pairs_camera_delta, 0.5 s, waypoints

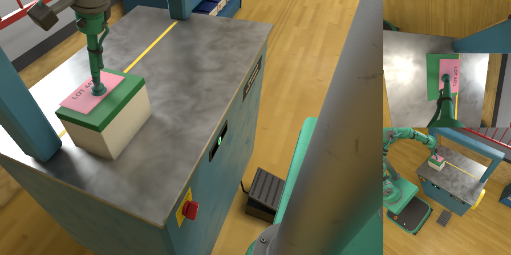R -199 -76 591, -21 56 80, -94 -33 -1, 40. Camera 1247, -8 -68 -73

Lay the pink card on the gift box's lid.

position x=+11 y=-6 z=-18 rotation rx=+0.5 ry=+0.1 rz=-0.1
